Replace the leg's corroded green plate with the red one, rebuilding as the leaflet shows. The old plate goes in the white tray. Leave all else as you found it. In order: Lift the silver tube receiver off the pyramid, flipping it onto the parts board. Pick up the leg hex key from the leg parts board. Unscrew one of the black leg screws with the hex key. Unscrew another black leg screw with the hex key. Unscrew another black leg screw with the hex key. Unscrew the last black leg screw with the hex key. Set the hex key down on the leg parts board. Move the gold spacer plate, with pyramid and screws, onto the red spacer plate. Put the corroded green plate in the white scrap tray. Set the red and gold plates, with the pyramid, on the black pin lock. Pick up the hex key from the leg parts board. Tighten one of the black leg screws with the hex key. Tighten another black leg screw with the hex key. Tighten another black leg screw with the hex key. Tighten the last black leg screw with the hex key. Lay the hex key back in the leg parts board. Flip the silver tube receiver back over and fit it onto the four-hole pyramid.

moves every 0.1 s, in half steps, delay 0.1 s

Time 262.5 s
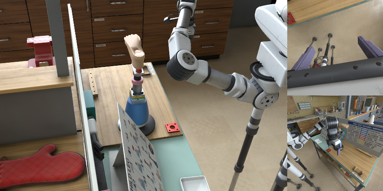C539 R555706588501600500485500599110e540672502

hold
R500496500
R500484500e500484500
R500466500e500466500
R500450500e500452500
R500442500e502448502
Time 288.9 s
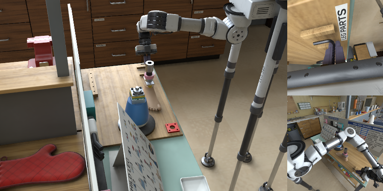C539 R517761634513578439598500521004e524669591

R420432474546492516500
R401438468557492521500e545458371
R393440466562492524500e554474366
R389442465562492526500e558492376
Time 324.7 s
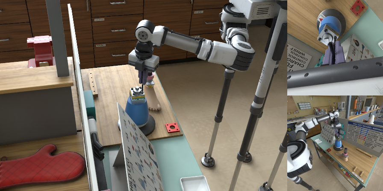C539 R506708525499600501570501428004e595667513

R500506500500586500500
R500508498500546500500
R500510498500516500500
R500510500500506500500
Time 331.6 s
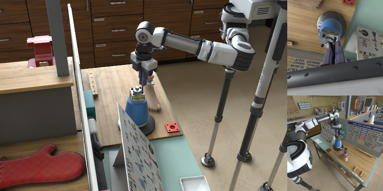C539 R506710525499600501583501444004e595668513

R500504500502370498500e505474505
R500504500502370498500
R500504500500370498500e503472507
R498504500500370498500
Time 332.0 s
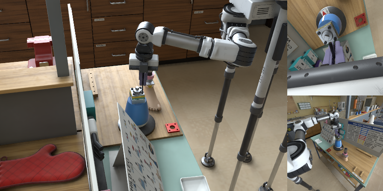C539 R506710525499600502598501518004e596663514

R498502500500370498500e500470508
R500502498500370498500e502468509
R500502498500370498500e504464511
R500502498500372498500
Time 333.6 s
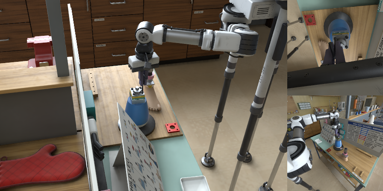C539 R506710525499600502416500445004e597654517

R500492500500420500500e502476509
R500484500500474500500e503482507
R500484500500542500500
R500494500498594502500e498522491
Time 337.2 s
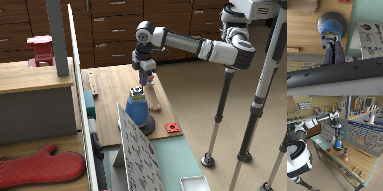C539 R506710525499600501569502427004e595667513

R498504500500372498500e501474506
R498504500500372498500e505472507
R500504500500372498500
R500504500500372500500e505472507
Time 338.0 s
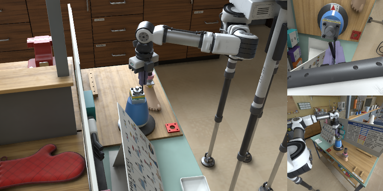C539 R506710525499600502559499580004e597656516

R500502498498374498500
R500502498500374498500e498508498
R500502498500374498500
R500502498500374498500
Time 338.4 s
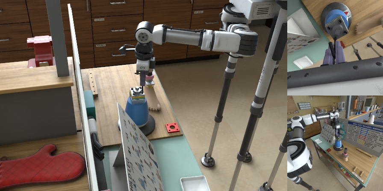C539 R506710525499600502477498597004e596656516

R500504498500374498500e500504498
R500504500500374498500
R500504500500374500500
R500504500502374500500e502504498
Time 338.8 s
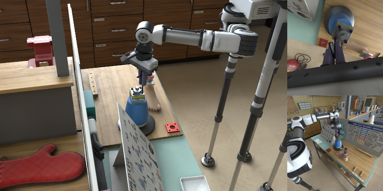C539 R506710525500600501416499555004e596655516

R500504500502374500500
R500504500502374498500e500508498
R500504500500382498500
R500504500500422498500
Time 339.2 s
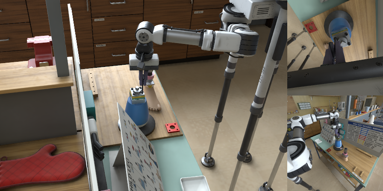C539 R506710525499600501407500463004e597656516

R500504500500466500500
hold
hold
hold
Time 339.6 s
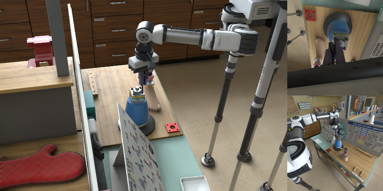C539 R506710525499600501414500449004e597655516

R500498500
R500492500500510500500
R500488500500548500500
R498488500500592500500
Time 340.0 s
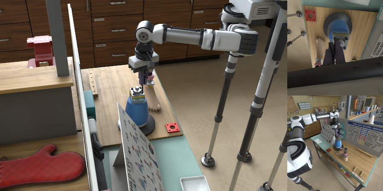C539 R506708525499600501409500459004e597656516

R496494499500618500500e490530492
R492498498500622500500
R486500499498622502500e482524496
R480500498498622502500e478524497
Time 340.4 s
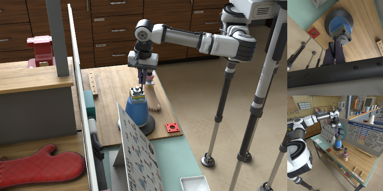C539 R504708525499600501413499549004e594662515

R477500495498622502500e473520500
R475502494500624500500e471522502
R475500494500624500500e471518504
R478500497500622502500e475516503
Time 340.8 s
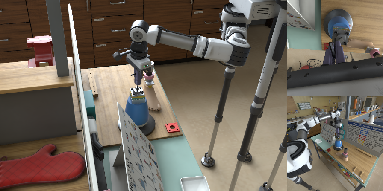C539 R499708524500600502479498598004e589666515

R484500497498622502500e479516502
R488500497498622502500e485516501
R494502499498624502500e488516499
R498504502500624502500e496508499
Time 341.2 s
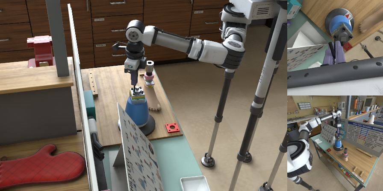C539 R497708523499600501559499580004e586669515

R500504500500624502500e504490501
R502506500500622500500e504490501
R502504500498622502500
R500506500500622502500e498514498
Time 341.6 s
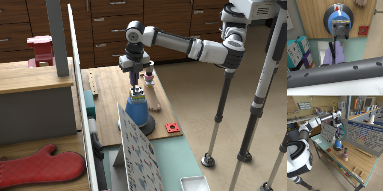C539 R497709523499600501598500519004e586669515

R500506500500624502500
R500504500500622500500e496512499
R500502500498624502500e504488501
R500500498498622502500e506482501
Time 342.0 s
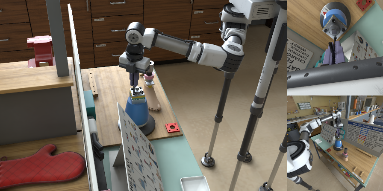C539 R497710523499600501572501431004e586671515

R502500498500622502500
R502500500500614500500e496508499
R500502500500576500500
R500500500500534500500
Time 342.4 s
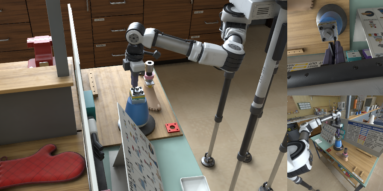C539 R498710523500600501518502402004e586670515

R500500500
hold
hold
R500506500
R500512500500492500500
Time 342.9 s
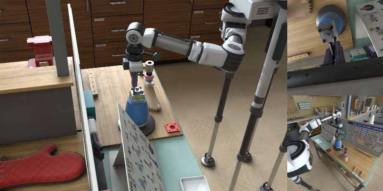C539 R498710523499600502515502401004e586671515

R500510500500456500500
R500506500500414500500e502492500
R500504500500390498500
R500504500500384498500e502484502
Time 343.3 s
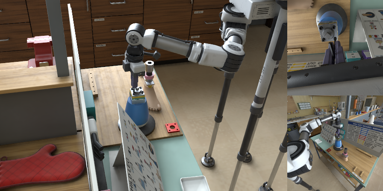C539 R498711523499600502559502419004e586670515

R500504500500382498500
R500504500500390498500e503484503
R500504500500428500500
R500504500500468500500
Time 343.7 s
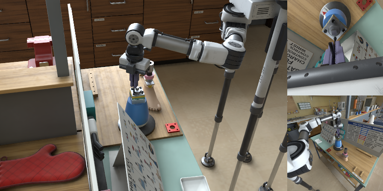C539 R497711523499600501596501472004e587668515

hold
hold
R500504500500456498500
R500504500502410498500e500488502
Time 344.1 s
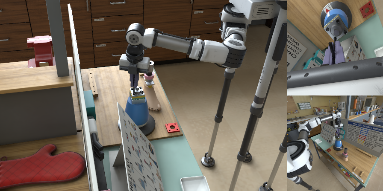C539 R497711523499600501599501487004e587667515

R498504500502384498500
R500504500500382498500e501480504
R500504500500382498500
R500504500500382498500e503478505
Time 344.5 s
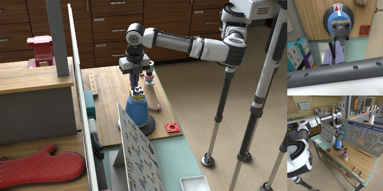C539 R497711523499600501578500562004e587664516

R500504498502382498500
R500502498500382498500e501476506
R500502498500382498500e503476507
R500502500500382498500
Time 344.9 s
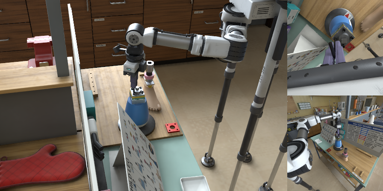C539 R497711523499600502519499598004e588660517

R500502498500382498500e502476509
R500502498500384498500
R500502498500384498500e500496502
R500502498500382498500
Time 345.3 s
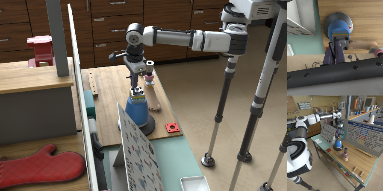C539 R497711523499600501434499575004e588656518

R500502498500382500500
R500502500500382500500e502502498
R500502500500382500500
R500502498502382498500
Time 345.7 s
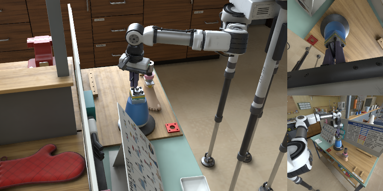C539 R497711523499600501401499514004e588656518

R500502500502384498500e500502500
R500502500500384498500
R500502500500382500500
R500500500500390500500
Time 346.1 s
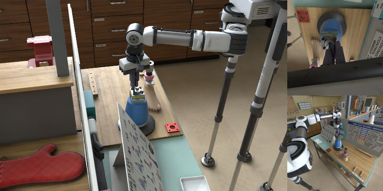C539 R497711523500600502421501438004e588656518

R500492500500428500500
R500484500500478500500
R500484500500540500500e500500500
R500492500498588500500e499512496
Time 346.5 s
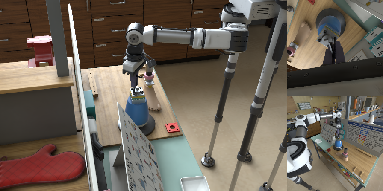C539 R498709523499600502450501413004e588654519

R498500500498614500500e497520493
R498502500500620500500
R500502500500622500500e500528492
R500500500500622502500
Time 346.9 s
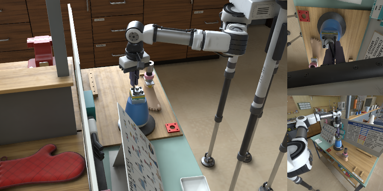C539 R497709523500600502404500472004e588659517

R500500500500620502500e497518495
R500500500500620500500e496506499
R500502500498620500500e498504500
R498502502498614502500
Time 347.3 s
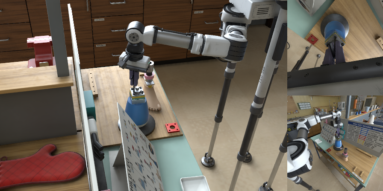C539 R497709523500600502415499553004e587661517

R498506502500582502500
R500506500500546500500
R502510500500518500500e502502498
R500510500
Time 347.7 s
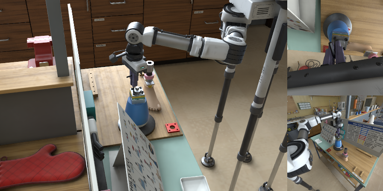C539 R497710523499600502450498587004e587664516

R500508500
R500504500
hold
hold
R500504500500452498500
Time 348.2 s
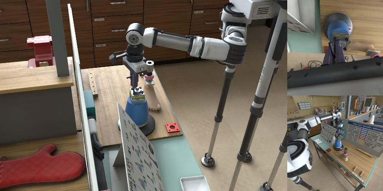C539 R497711523499600501451498587004e587664516

R500504500500404498500e501484504
R500504500500376498500
R500504498502374498500e507476506
R500504498502372498500
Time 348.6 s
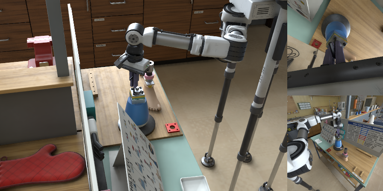C539 R497711523499600501406499533004e587661517

R500502500500372500500e505474507
R500502500500372498500e504472509
R500502500500374500500
R500502500500374500500e502470511
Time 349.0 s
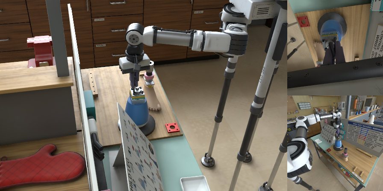C539 R498711523499600501420500439004e588656518

R500502500500382500500
R500494500500422500500
R500484500500476500500
R500484498500542500500e498500500
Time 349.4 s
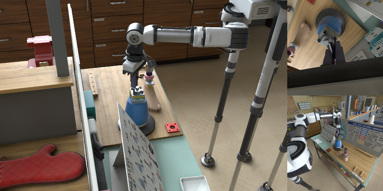C539 R498710523499600501454501411004e588652520

R500492498500594500500e497516493
R500500500500620500500e496526491
R498502502500626500500
R498500500500626502500e496528491
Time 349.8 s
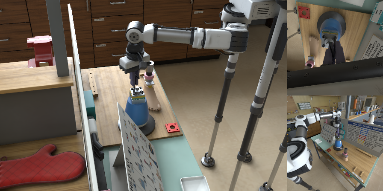C539 R497709523500600502403500475004e588656518

R500500500498626502500
R500500500498626502500e497522493
R500502500498626500500
R498500500500626500500e493520496
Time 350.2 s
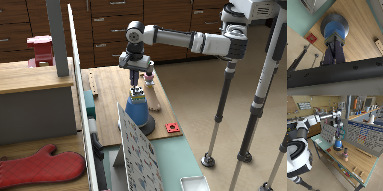C539 R497709523499600501413499549004e587661517

R500500502500626500500
R500498502500626502500e499518496
R500500500498626502500
R500500500498626502500e497516497
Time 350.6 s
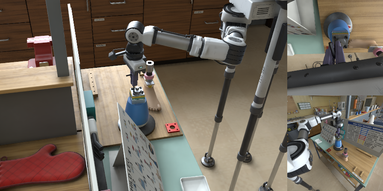C539 R497708523499600501491499600004e587665516

R500502502498626500500
R500500502500626500500e494514499
R500500500500626500500
R502500498500626502500e498510498
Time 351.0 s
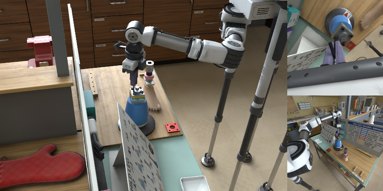C539 R497709523500600502571499571004e586669515

R500500500500626502500
R500498500500626502500e500498500
R500500502498626502500e506486501
R502500500498626502500e504488501
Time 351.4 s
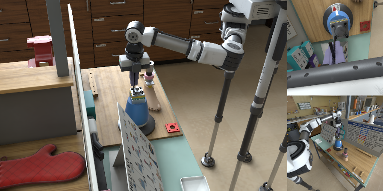C539 R497709523499600501600501492004e586669515

R502500500500626502500
R500502498500626500500e500512498
R500504500500620500500
R500506500500586500500
